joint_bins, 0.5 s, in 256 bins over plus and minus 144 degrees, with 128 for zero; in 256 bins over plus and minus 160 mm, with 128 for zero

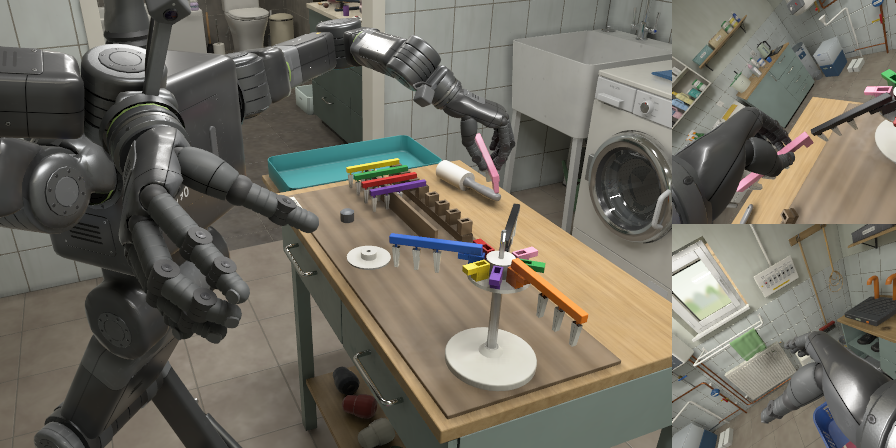R joints 5 124 17 137 -125 80 -11, 420 -377 507, 91 4 -42, 8 -99 8, 96, tips 15 -12 123, 21 106 124, 4 106 125, -13 107 122, -28 104 102. L joints 99 85 -93 131 51 -73 64, 420 374 279, 18 9 -98, -95 -24 -20, 7, tips 16 -35 124, 21 -59 125, 4 -56 125, -12 -53 122, -27 -54 109. Torso joints 378. Base. Camera 617 -690 724, -38 80 -47, 91 41 -3

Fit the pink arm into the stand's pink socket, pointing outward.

128 128 128 128 128 128 128 255 128 128 128 128 128 128 128 128 128 128 128 128 128 128 128 133 115 124 108 158 139 90 0 128 128 128 128 128 128 128 128 128 128 128 128 128 128 128 127 128 128 128
